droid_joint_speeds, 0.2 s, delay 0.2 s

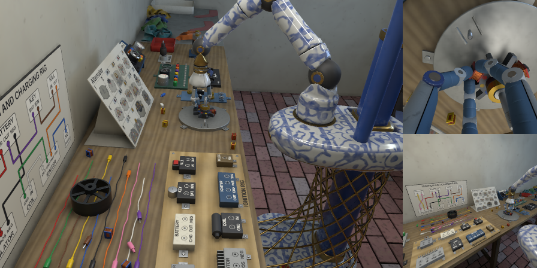R joints 45 44 24 98 -24 44 -127, 495 -218 50, 0 1 -100, -48 88 1, 11, tips 0 -4 145, 16 8 148, -16 8 148. Torso joints 583. Base. Camera 533 1188 743, -4 -86 -52, -100 1 5

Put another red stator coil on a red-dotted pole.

[0.01, -0.03, 0.02, 0.00, 0.02, 0.04, -0.01, 0.88, 0.000, -0.006, 0.000, 0.009, 0.007, -0.003, -0.016, 0.004, -0.004, 0.000, 0.000, 0.000, 0.00]
